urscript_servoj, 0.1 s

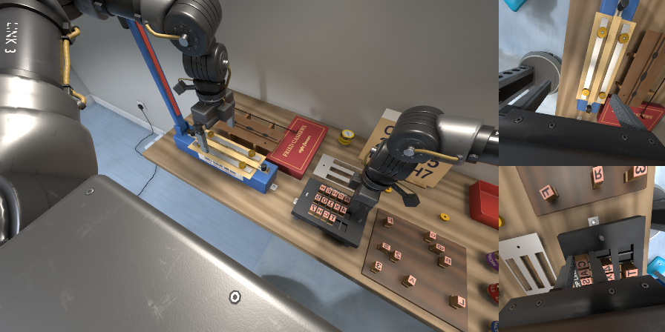R joints 95 10 -112 94 -68 4 85, 510 -84 71, 0 0 -100, -100 1 0, 27. L joints 123 48 -122 126 -72 14 73, 431 331 209, 0 0 -100, 100 -2 0, 110. Torso joints 761. Base. Camera 114 38 621, 52 31 -80, 51 -86 0
servoj([1.6613, 0.1670, -1.9604, 1.6435, -1.1910, 0.0636, 1.4849]) # right
rq_move(192) # right
servoj([2.1534, 0.8400, -2.1347, 2.1995, -1.2608, 0.2414, 1.2662]) # left
rq_move(0) # left
set_torso([0.761])
set_base([0.000, 0.000, 0.0000])

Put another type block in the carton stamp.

servoj([1.6776, 0.1718, -1.9500, 1.6553, -1.2025, 0.0758, 1.4915]) # right
set_base([0.000, 0.000, 0.0002])
